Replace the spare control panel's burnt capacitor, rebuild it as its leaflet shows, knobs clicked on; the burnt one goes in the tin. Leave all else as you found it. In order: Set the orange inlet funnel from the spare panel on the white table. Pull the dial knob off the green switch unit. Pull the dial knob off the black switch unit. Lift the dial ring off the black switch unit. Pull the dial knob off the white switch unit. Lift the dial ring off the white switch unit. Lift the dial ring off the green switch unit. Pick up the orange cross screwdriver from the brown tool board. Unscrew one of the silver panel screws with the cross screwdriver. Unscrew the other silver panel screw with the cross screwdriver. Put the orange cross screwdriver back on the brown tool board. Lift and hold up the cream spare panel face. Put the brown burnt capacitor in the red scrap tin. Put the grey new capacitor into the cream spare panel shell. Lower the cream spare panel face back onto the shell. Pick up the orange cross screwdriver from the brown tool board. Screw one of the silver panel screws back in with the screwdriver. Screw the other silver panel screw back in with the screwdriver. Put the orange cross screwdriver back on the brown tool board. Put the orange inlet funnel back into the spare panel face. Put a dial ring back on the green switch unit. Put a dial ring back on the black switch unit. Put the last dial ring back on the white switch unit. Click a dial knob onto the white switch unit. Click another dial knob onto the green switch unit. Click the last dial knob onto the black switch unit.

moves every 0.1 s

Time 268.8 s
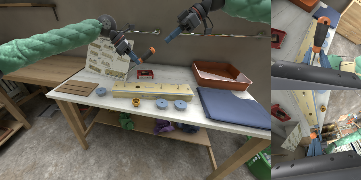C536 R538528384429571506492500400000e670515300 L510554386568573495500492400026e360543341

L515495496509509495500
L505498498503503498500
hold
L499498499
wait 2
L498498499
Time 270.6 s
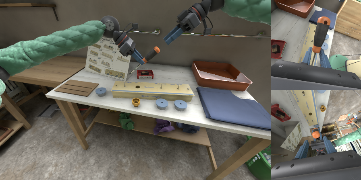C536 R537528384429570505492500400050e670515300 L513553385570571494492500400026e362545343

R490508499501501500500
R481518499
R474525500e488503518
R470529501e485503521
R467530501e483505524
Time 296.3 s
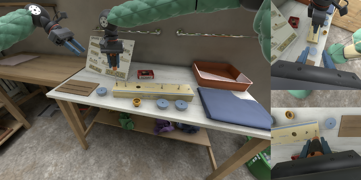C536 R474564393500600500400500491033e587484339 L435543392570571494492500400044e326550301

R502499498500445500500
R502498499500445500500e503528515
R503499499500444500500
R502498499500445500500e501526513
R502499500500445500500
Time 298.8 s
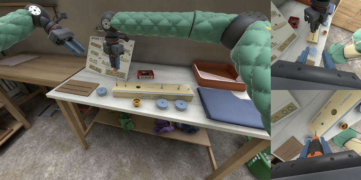C536 R475566394500600500571500430033e594513351 L434543392571571494492500400044e326550301

R501501497501555499500e493485496
R501501497500555500500e493486496
R501501498500556500500
R501501498500557500500e491486496
R500501497500559500500
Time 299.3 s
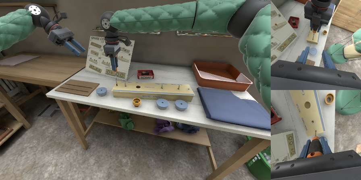C536 R475565394500600500475500403033e593502348 L434543392571571494492500400044e326550301

R500501497500558499500e488483495
R500501498500557499500e487481494
R500501498500557500500e487482494
R500501498500557500500e485483494
R499501498500558500500
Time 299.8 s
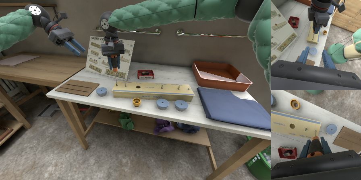C536 R474566393500600500403500476033e589490343 L434543392571571494492500400044e326550301

R499501499500559500500e481481493
R499501499500557500500
R500501499500558500500e479480491
R500501500500558500500e477479489
R500501500500558500500
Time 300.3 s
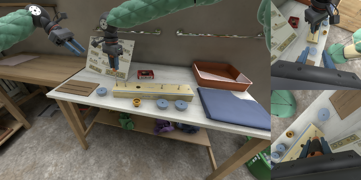C536 R474566394500600500432500574033e582477336 L434544392571571494492500400044e326550301

R500501500500543500500e480487493
R501501499500519500500
R501501499500505500500
hold
hold
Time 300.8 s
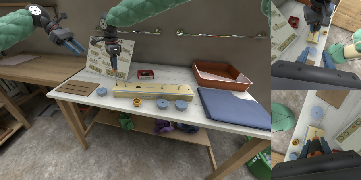C536 R474566394500600500455500590033e578472332 L435544392571571494492500400044e326550301

R501499498501495500500
R501494498501488500500
R501493498500474500500
R502495498500457500500e508525517
R503497497500446500500e510529519
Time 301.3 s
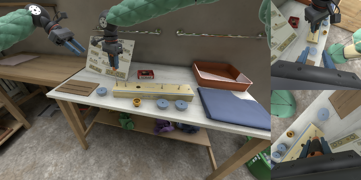C536 R474564394500600500419500558033e582476335 L435543392571571494492500400044e326550301

R502498497500442500500e509531520
R502498498500442500500e508532519
R502499498499442500500e506531518
R502499498499443500500
R503499499500443500500e504529516
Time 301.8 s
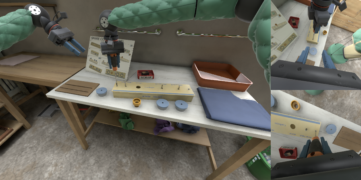C536 R475564393500600500410500455033e590490342 L435543392571571494492500400044e326550301

R503499500500442500500
R502498500500442500500e501527513
R502499500500442500500
R502499500500442500500e500525511
R502499500500443500500
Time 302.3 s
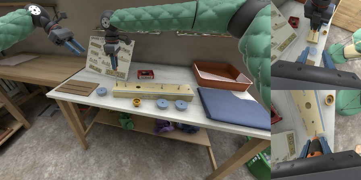C536 R475564394500600500497500400033e593503347 L434543392571571494492500400044e326550300

R501498500500445500500e497523510
R501501500500457500500
R501504500500478500500
R501505499500507500500e495505503
R501503498500535500500e493493499
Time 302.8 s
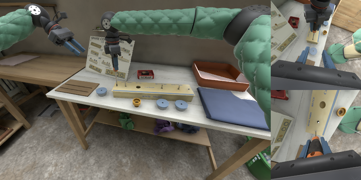C536 R475566394500600499532500405033e594509350 L434543392571571494492500400044e326550301

R501501497501551499500
R500501497501557499500e490485496
R500501498500557499500e489483495
R500501498500558500500
R500501498500559500500e488483494
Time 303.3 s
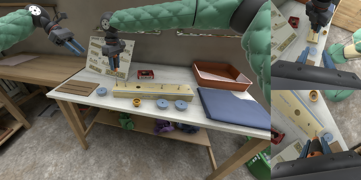C536 R475566393500600500434500424033e592499346 L434544392571571494492500400044e326550301

R499501498500559500500
R499501498500558499500e484481493
R499501499500558499500
R500501499500546500500e486486495
R501501499500522500500
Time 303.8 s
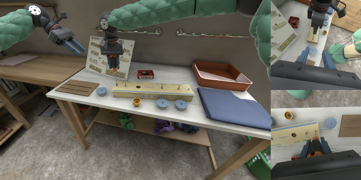C536 R474566393500600500400500506033e588487341 L434543392571571494492500400044e326550301

hold
R501501499500502500500
hold
hold
R501500498501495500500
R501499498500490500500
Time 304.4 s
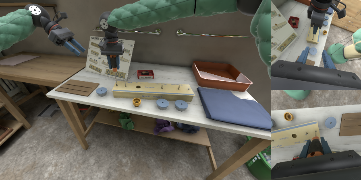C536 R474566393500600500400500505033e587486341 L435543392571571494492500400044e326550301

R502495499500490500500
R502490499500494500500
R501487498500497500500
R501487498
R501491499
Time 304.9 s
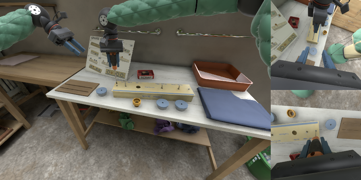C536 R474562393501600500400501495033e588487340 L435543392571571494492500400044e326550301

hold
hold
R508484498e501497498
R516471497500497500500e508493494
R521476497500486501500e514502498
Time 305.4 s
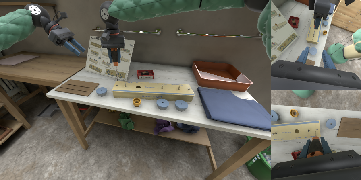C536 R477555393500600500400500493033e591484338 L435543392571571494492500400044e326550300

R524490497500472500500e518514504
R536498497500460500500e530522505
R549499496500453500500e543526502
R557499495500450500500e549529498
R559498494500449500500e548529495
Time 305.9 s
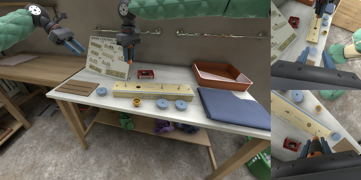C536 R498553391500600500431500428033e613493336 L435543392571571494492500400044e326550301

R558499494499448499500e546529493
R557499495500448499500e544528491
R557499495500448499500e543528488
R557499495500449500500e541528486
R556499495499451500500e539527485
